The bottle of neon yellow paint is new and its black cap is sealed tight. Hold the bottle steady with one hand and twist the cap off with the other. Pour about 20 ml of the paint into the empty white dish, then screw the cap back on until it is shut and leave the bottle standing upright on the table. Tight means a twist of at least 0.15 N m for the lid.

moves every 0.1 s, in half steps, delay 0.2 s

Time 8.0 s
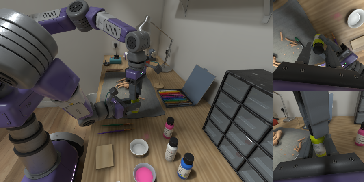C531 R505591375579517559560500420034e452516303 L502581373500600500454500411042e441506413

hold
L500500500500498500500
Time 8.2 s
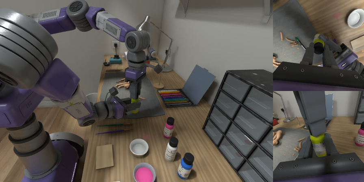C531 R505591375579517559560500420034e452516303 L502581373500600500454500411027e441506414

L500500500500488500500
L500500500500472500500
L500500500500448500500
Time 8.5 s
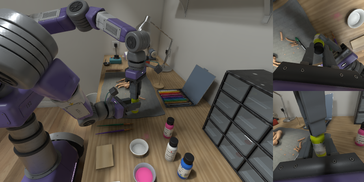C531 R505591375579517559560500420034e452516303 L502581373500600500454500411027e441506414

L500500500500430500500
L500500500500412500500e498496498
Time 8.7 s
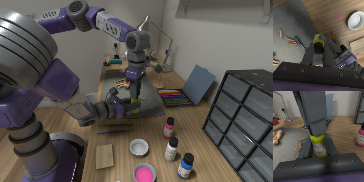C531 R505591375578517560561500421034e452516302 L502581373500600500462500408027e441506413

L500500500500400500500
L500500500500394500500
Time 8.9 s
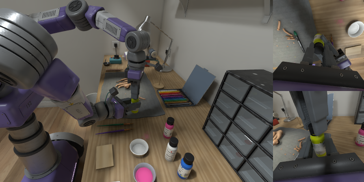C531 R505591375578517560561500420034e452516302 L502581373500600500485500401027e441505413

L500498500500392500500
L500498500500392500500
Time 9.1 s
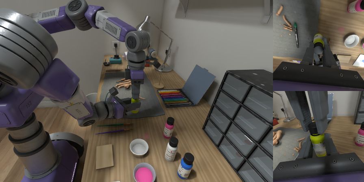C531 R505591375579517559560500420034e452516303 L502581373500600500522500402027e441505412

L500500500500394500500
L500500500500394500500
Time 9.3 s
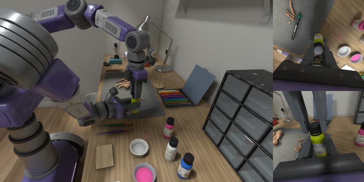C531 R505591375579517559560500420034e452516303 L502581373500600500558500418027e441503411

L500500500500392500500
L500500500500392500500
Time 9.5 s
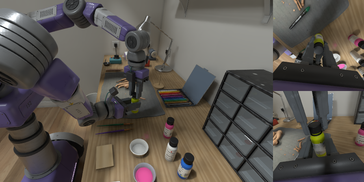C531 R505591375579517559560500420034e452516303 L502581373500600500585500447027e440502410

L500498500500394500500
L500500500500394500500
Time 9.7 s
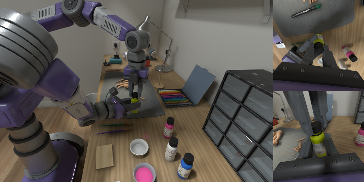C531 R505591375579517559560500420034e452516303 L502581373500600500596500474027e440501409

L498500500500394500500
L498500500500392500500
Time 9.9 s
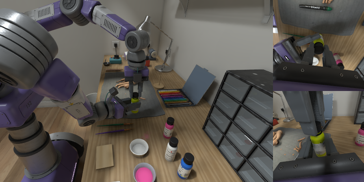C531 R505591375579517559560500420034e452516303 L502581373500600500597500523027e439500407

L500500500500392500500e497496491
L500500500500394502500
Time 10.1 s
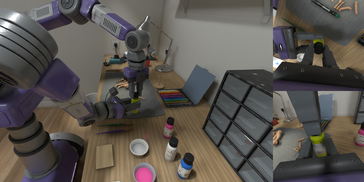C531 R505591375579517559560500420034e452516303 L502581373500600500581500558027e439499406

L500500500500394502500
L498500500500394500500
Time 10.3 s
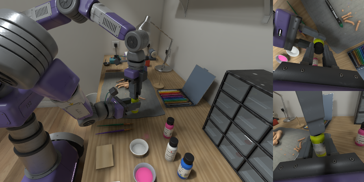C531 R505591375579517559560500420034e452516303 L502581373500600500561500580027e438498405

L498498500500394500500
L498500500500392500500
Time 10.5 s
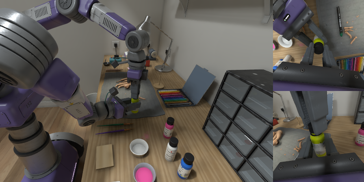C531 R505591375579517559560500420034e452516303 L502581373500600500516500599027e438498403

L500500500500392500500
L500500500500394500500
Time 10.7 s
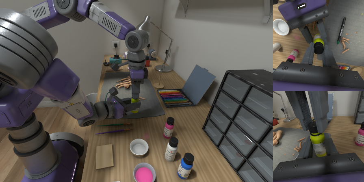C531 R505591375579517559560500420034e452516303 L502580373500600500477500597027e437497402

L500498500500394500500
L500498500498394500500
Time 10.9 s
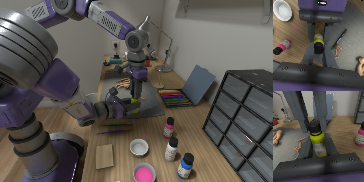C531 R505591375579517559560500420034e452516303 L502580373500600500441500581027e437496400

L500498500500394500500
L498498500500392500500
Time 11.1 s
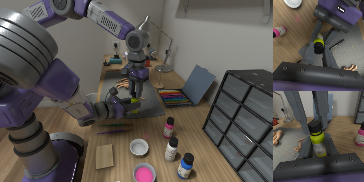C531 R505591375579517559560500420034e452516303 L502580373500600500415500552027e436496398

L498498500500392500500
L498496500500394500500
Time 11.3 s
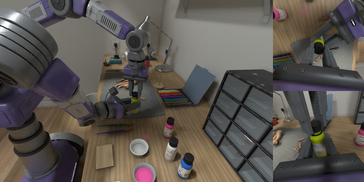C531 R505590375579517559560500420034e452516303 L502580373500600500403500525027e436496396

L500496500500394500500
L500496500500394500500
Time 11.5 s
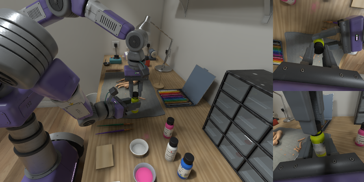C531 R505590375579517559560500420034e452516303 L502580373500600500403500476027e435495394

L500496500500398500500
L500494500500418500500
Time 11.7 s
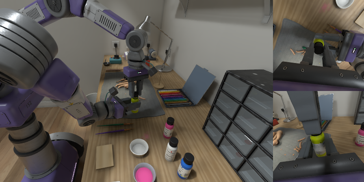C531 R505590375579517559560500420034e452516303 L502580373500600500419500441027e434495392

L498496500500440500500e492504474
L498498500500456500500e487512455
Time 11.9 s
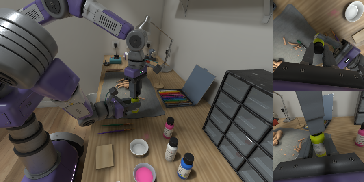C531 R505590375579517559560500420034e452516303 L502580373500600500440500420027e434495390

L500500500500474500500
hold
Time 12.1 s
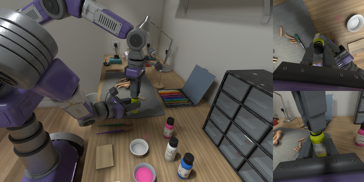C531 R505591375579517559560500420034e452516302 L502579373500600500464500407027e433496387

hold
hold
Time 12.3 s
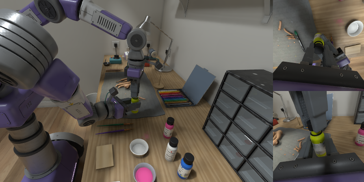C531 R505591375579517559560500420034e452516303 L502579373500600500479500402027e432497383

L500488500e497498493
L500476500
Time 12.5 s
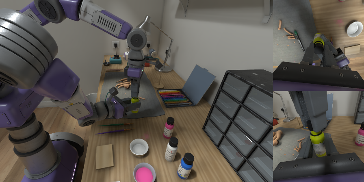C531 R505591375579517559560500420034e452516303 L502579373500600500480500402027e432497383

L500474498
R501500496 L500478500
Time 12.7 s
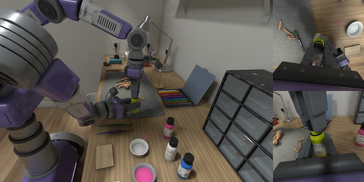C531 R505591375579517559560500420034e452516303 L502579373500600500479500402027e431497383

R504500478498504498500 L500486500
R508500455493508495500
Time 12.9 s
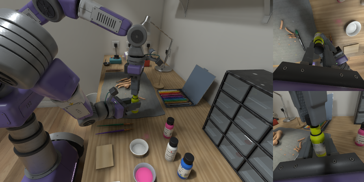C531 R505591375579517559560500420034e452516303 L502575373500600500479500402027e431496383

R511502425487514494500
R514504405483518491500e488486476
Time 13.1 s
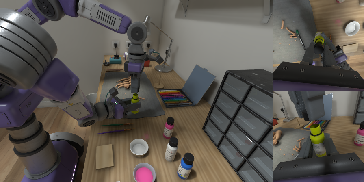C531 R505591373580517558559499419034e452516302 L502574373500600500479500402027e431495383

R517504397480520486500
R517506401476520486500
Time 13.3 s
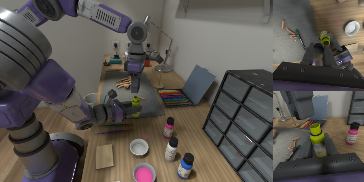C531 R506591366583518554555494417034e450515299 L502573373500600500479500402027e431495383

R516506407472518487500
R512506417470514487500
